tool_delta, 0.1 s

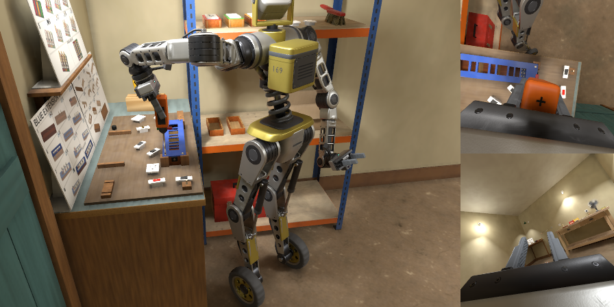R 532 724 1310, 43 -49 -76, -78 22 -59, 40. L -233 447 1141, 37 93 3, 7 0 -100, 42. Base. Camera 1504, 0 47 88, 100 1 0

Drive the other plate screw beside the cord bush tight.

R500501500500500500500 L498501508500501500490 B500500500
